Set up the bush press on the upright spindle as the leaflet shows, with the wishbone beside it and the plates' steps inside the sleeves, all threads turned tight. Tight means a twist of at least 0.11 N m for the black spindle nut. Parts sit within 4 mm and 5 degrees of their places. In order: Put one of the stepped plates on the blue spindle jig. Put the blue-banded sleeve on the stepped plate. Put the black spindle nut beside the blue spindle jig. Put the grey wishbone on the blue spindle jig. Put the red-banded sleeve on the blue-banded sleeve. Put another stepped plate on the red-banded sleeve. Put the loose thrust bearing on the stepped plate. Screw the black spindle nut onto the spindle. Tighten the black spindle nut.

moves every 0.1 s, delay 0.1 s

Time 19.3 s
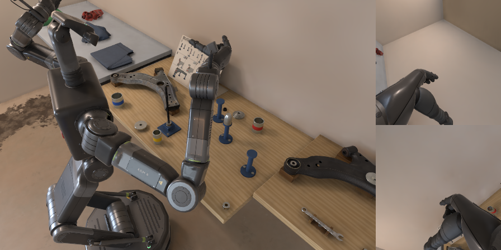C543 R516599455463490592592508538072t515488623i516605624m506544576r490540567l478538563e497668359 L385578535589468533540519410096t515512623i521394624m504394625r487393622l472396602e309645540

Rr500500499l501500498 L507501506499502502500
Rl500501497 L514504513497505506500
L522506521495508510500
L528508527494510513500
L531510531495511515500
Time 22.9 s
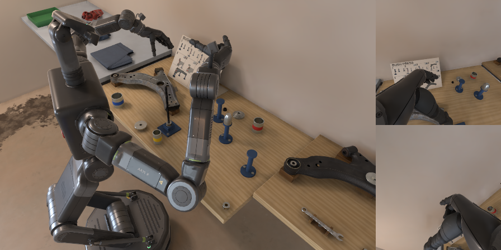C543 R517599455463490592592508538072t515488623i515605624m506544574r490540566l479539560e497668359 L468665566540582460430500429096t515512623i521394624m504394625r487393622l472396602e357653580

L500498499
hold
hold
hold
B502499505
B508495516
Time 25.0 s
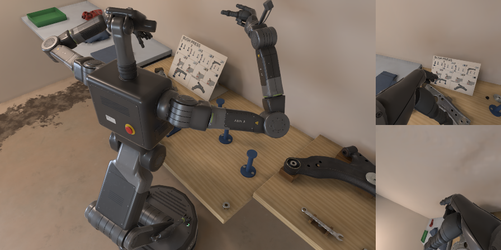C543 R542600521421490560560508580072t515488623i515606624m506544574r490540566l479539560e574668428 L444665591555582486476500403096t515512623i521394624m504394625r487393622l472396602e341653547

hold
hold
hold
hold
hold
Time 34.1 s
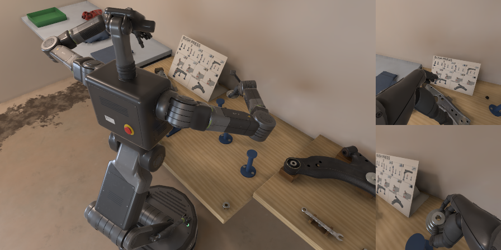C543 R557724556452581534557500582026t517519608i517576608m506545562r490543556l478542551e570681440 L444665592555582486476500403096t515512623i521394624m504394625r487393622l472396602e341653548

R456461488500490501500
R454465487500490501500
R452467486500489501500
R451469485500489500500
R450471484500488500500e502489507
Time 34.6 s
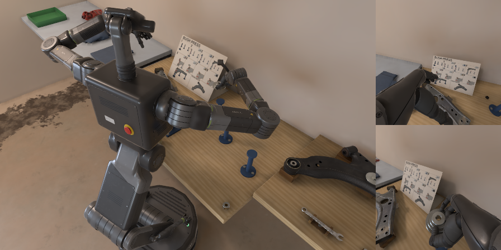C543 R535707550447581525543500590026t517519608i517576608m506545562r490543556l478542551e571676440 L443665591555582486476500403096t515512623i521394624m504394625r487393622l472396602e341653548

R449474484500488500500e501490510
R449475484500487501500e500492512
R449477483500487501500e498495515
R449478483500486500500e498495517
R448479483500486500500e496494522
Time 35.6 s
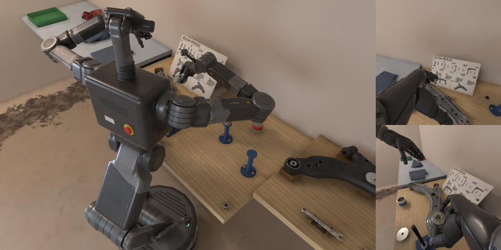C543 R483687535442581499498500600026t517519608i517576608m506545562r490543556l478542551e567671460 L443665592556582486476500403096t515512623i521394624m504394625r487393622l472396602e341653548

R465506488500488500500
R479511492500491500500
R491512496500495500500
R498508498
hold
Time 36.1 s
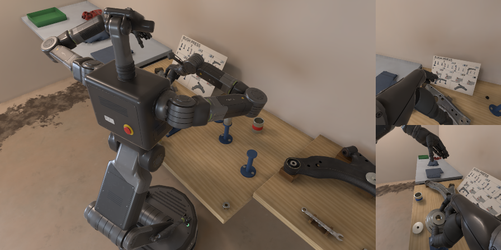C543 R470692530443581490483500598026t517519608i517576608m506545562r490543556l478542551e564674465 L443665592556582486476500403096t515512623i521394624m504394625r487393622l472396602e341653548

hold
R501498499
hold
R501498499501499500500
R501499497502499499500
R501500497503500498500
R501502497
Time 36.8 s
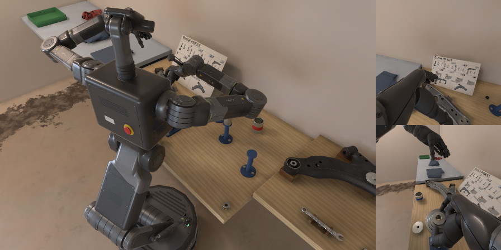C543 R470692530443582490482499598026t517519608i517576608m506545562r490543556l478542551e564674465 L443665592555582486476500403096t515512623i521394624m504394625r487393622l472396602e341653548

R500503498
R500504499
R501504499
R501504499
R501498499
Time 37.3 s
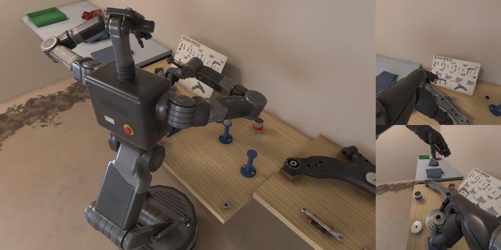C543 R470695530444582492482498598026t517519608i517576608m506545562r490543556l478542551e564676464 L443665591556582486476500403096t515512623i521394624m504394625r487393622l472396602e341653548

hold
hold
hold
hold
hold
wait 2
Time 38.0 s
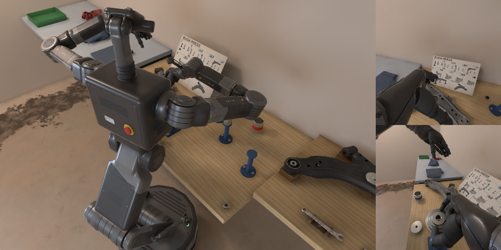C543 R470694530444582492482498598026t517519608i517576608m506545562r490543556l478542551e564675465 L443665591555582486476500403096t515512623i521394624m504394625r487393622l472396602e341653548

R501499499
R501500499
R501500500
hold
hold
R500498500
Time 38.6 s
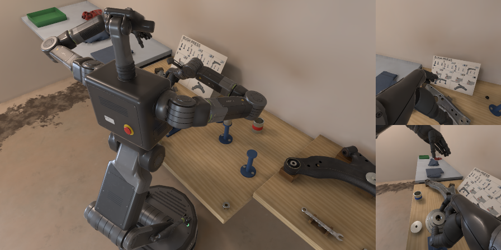C543 R470695530444582492482498598026t517519608i517575608m506545562r490543556l478542551e564676465 L443665591555582486476500403096t515512623i521394624m504394625r487393622l472396602e341653548

R499498500
R499498499
R500498498
R501498497
hold
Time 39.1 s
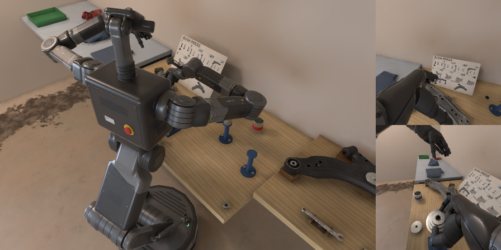C543 R469695530444582492482498598026t517519608i517575608m506545562r490543556l478542551e564676465 L443665592556582486476500403096t515512623i521394624m504394625r487393622l472396602e341653548

R502498497
R503498498
R504498499
R503498500
R502498501
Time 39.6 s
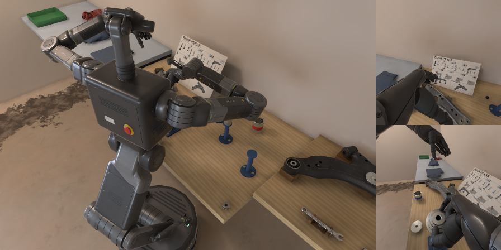C543 R470695529444582492482498598026t517519608i517575608m506545562r490543556l478542551e564676464 L443665592556582486476500403096t515512623i521394624m504394625r487393622l472396602e341653548

R501498501
R501498502
R500498501
R499498501
hold
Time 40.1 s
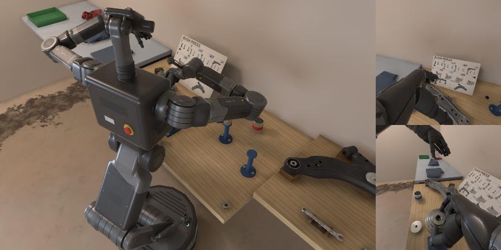C543 R470695530444582492482498598026t517519608i517575608m506545562r490543556l478542551e564676465 L443665591555582486475500403096t515512623i521394624m504394625r487393622l472396602e341653548

R499498500
R499498499
R499498498
hold
R500498498
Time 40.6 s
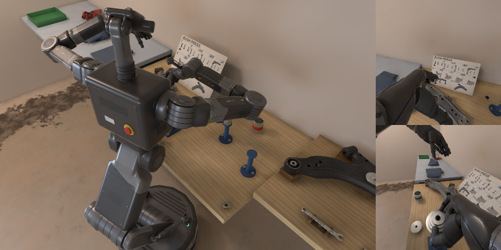C543 R469695530444583492482498598026t517519608i517575608m506545562r490543556l478542551e564676465 L443665591556582486476500403096t515512623i521394624m504394625r487393622l472396602e341653548

hold
hold
hold
R501498499500500503500
R503499499499500507500
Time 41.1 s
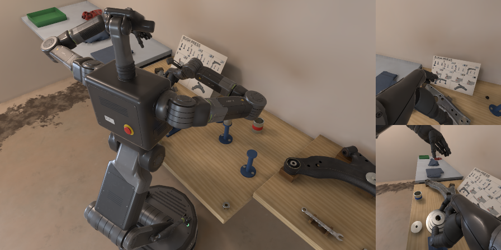C543 R469695530444582492482498598026t517519608i517575608m506545562r490543556l478542551e564676464 L443665592555582486476500403096t515512623i521394624m504394625r487393622l472396602e341653548

R504500499498500508500
R503502499
R502502499
R501502499
R501502499
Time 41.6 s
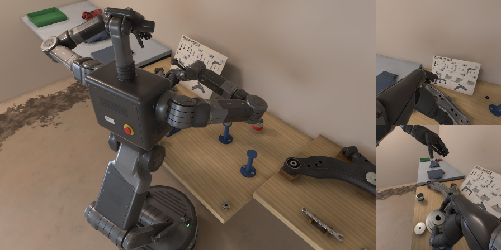C543 R470696530437577490482498598026t517519608i517575608m506545562r490543556l478542551e565679461 L443665591555582486476500403096t515512623i521394624m504394625r487393622l472396602e341653548

hold
hold
hold
hold
hold
R501508498t502518493i502482493
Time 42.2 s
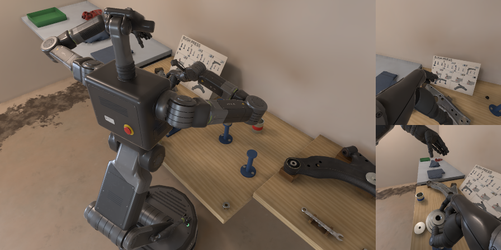C543 R470697530437577490482498598026t517519608i517575608m506545562r490543556l478542551e564679461 L443665591555582486476500403096t515512623i521394624m504394625r487393622l472396602e341653548

R501520498
R501531499
R501536499
R501539499
R501539499
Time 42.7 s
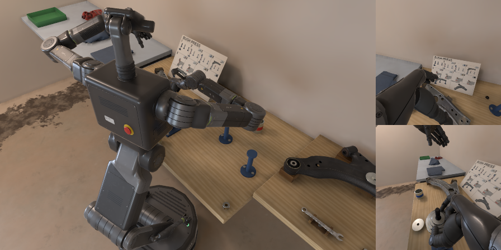C543 R470712530437577490482498598026t518519608i516575608m506545562r490543556l478542551e563687457 L443665591555582486476500403096t515512623i521394624m504394625r487393622l472396602e341653548

R500538499
R500538499
R500538499
R501539499
R501539499
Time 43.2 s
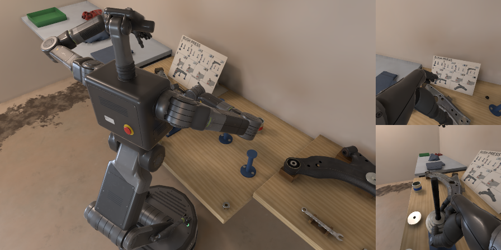C543 R470732530437577490482498598026t518519608i516576608m506545562r490543556l478542551e559696453 L443665591555582486476500403096t515512623i521394624m504394625r487393622l472396602e341653548

R502538499
R502537499
R501535499
R501528499
R501520499
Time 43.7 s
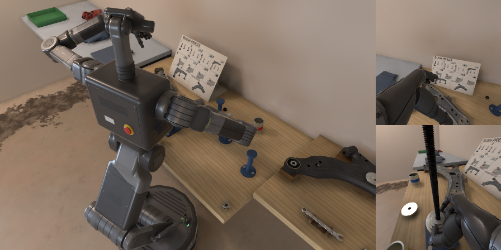C543 R470751529437577490482498598026t518519608i516576608m506545562r490543556l478542551e556702451 L443665591555582486476500403096t515512623i521394624m504394625r487393622l472396602e341653548

R501513499
R501509499
R501504499
hold
hold
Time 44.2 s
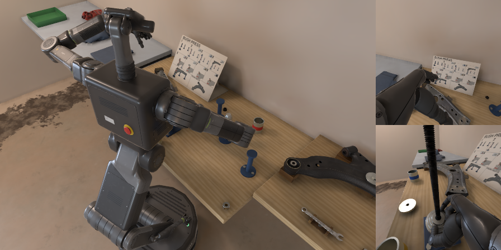C543 R470754530437577491482498598026t518519608i516575608m506545562r490543556l478542551e555704451 L443665591556582486476500403096t515512623i521394624m504394625r487393622l472396602e341653548

Rt499518493
hold
R501498500500500500500
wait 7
R501501499t499513495i502487495
R501502499500499500500t500504499i501496499
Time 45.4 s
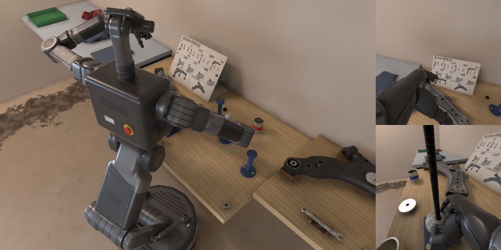C543 R470754530437577491482498598026t517519608i516576608m506545562r490543556l478542551e555704451 L443665591556582486476500403096t515512623i521394624m504394625r487393622l472396602e341653548

R501502499500498500500t500499500i500501500
Rt500498500
R501501499500498500500t499497500i499503500
R501499499t499496500i499503500
R506494500t497492504i499508506m500499502r500499502l500499501
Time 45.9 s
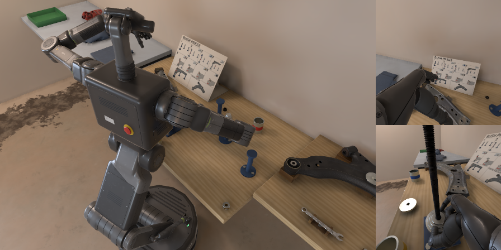C543 R470755530438577489479497598030t518517607i516578608m506545562r490543556l478542551e555702452 L443665591556582486476500403096t515512623i521394624m504394625r487393622l472396602e341653548

R512487501t497486512i499511514m500499506r500498504l500499504
R517480502500499500500t498491510i500506510m500500507r500496505l501498506
R518477502t499497505i500502504m500500506r500498506l500500504
R515480502t499502501m500500506r500500504l500500502
R512485501t500502500i500500499r500501503l500500502
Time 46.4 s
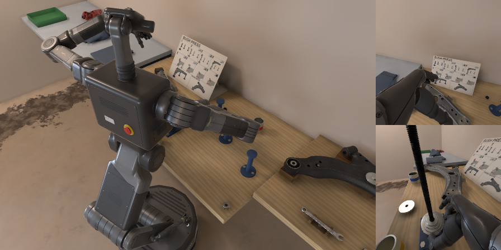C543 R477746531438577488478498598044t515507618i515587620m506544571r490540563l478540556e560696451 L443665591556582486476500403096t515512623i521394624m504394625r487393622l472396602e341653548

R507492500r500500502
Rm500500501r500500502
R500499499r500500502l501500501
hold
Rl500500501
Rt500499501i500501501m500500501
Rt501495504i502503504m500501512
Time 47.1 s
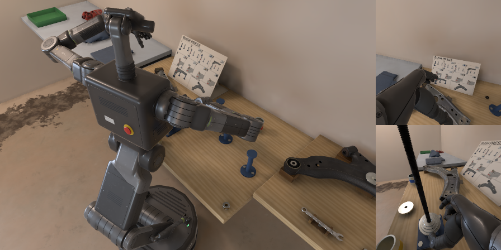C543 R478745531438577488478498598043t515507618i515587619m506544574r490541566l478540559e561695451 L443665591556582486476500403096t515512623i521394624m504394625r487393622l472396602e341653548

Rt503489505i505512506m499509532
Rt500485504i505516504m499538547l501499501
Rt498487502i506510502m501559537
Rt500492500m501544518
Rt500496499i503502499m501526501
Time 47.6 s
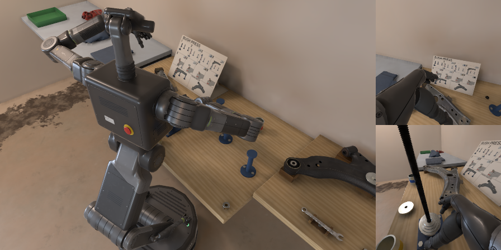C543 R478745531438577488478498598095t515489623i522603625m506595626r490540566l479539560e561695451 L443665591556582486476500403096t515512623i521394624m504394625r487393622l472396602e341653548

Rm500511499
Ri501503499
hold
hold
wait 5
R505490504500502499500t499509501i500491501m500494500
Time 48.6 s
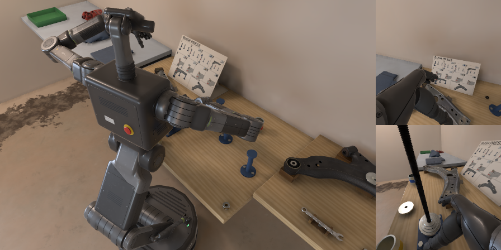C543 R478745531438577488478498598096t516488623i524606624m506606625r490540566l479539560e561695451 L443665591556582486476500403096t515512623i521394624m504394625r487393622l472396602e341653548

R511480509500503499500
R517468515500504498500t500507501m500494500
R521460518500505498500t500504501m500498500
R524453521500506498500t500500501m500497500
R525452522499506498500
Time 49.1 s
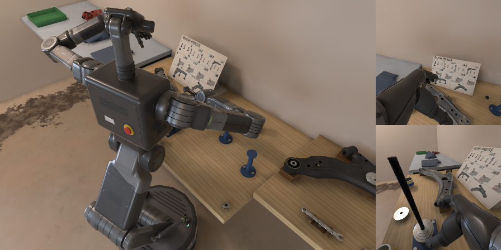C543 R484734536439579491484498599086t515497624i524597625m506599625r490540566l479539560e564689452 L443665591556582486476500403096t515512623i521394624m504394625r487393622l472396602e341653548

R525452522499506497500t500499500
R524453522500506497500
R521457519500505498500
R518464515500504499500
R515473511500503499500
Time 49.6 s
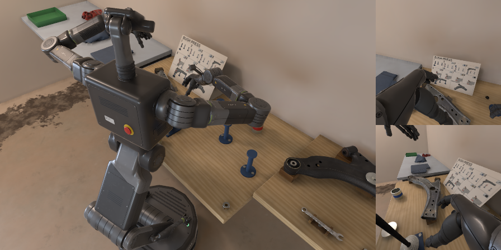C543 R497710548442581497494500600086t515496625i524597625m506597625r490540566l479539560e567675457 L443665592556582486476500403096t515512623i521394624m504394625r487393622l472396602e341653548

R510482507500503499500
R506490504
R502495501
hold
hold
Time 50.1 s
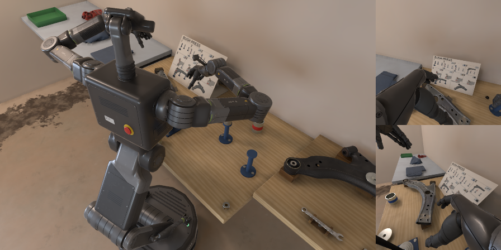C543 R500703551443582499498500600086t515496625i524597625m506597625r490540566l479539560e568673458 L443665591555582486476500403096t515512623i521394624m504394625r487393622l472396602e341653548

hold
B500502500
B499506499
B497513498
B496521497
B495528496
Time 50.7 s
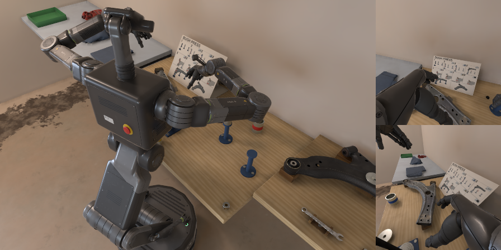C543 R499703552443582499498500600086t515496625i524597625m506597625r490540566l479539560e565673459 L442665592555582486475500403096t515512623i521394624m504394625r487393622l472396602e339653549

B494534495
B493540494
B492546494
B491551493
B490554492
